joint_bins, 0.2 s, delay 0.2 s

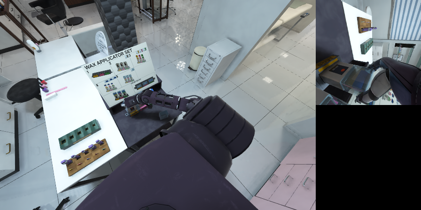R joints 9 37 -31 94 54 -28 -81, 504 -159 159, 72 -12 -68, 15 99 -1, 63, tips 10 2 105, 21 78 107, 4 76 105, -8 36 47, -18 35 43. Torso joints 815. Base. Head -44 61. Camera 98 -48 783, 35 -34 -87, -69 -72 0

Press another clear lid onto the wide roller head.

122 127 146 155 103 94 169 215 127 127 128 128 128 128 128 128 128 128 128 128 128 128 128 128 128 128 128 128 128
